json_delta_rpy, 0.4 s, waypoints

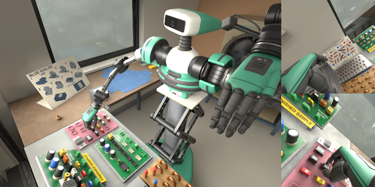R 516 -274 29, 0 0 -100, 100 1 0, 4, tips 15 32 124, 16 58 125, 7 44 73, -10 40 65, -21 39 58. L 439 388 539, 0 0 -100, -100 0 0, 96, tips 15 12 123, 21 -106 124, 4 -106 125, -13 -107 122, -28 -104 102. Base. Camera 775 449 783, -56 -60 -57, -73 69 0

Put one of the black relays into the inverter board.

{"right": {"position": {"x": -5.0, "y": 38.0, "z": 48.6}, "rotation": {"roll": 0.1, "pitch": 0.2, "yaw": -0.3}, "grip": 0.00, "thumb": {"thumb_x": 0.7, "thumb_y": 5.2, "thumb_z": -0.7}, "index": {"index_x": 0.7, "index_y": -3.8, "index_z": -0.7}, "middle": {"middle_x": 0.0, "middle_y": 0.0, "middle_z": -4.1}, "ring": {"ring_x": 0.0, "ring_y": 0.9, "ring_z": -3.4}, "little": {"little_x": 0.1, "little_y": 1.0, "little_z": -3.2}}, "left": {"position": {"x": -0.1, "y": 0.0, "z": 0.0}}, "base": {"forward": -0.1, "left": 0.0, "turn_left": 0.0}}
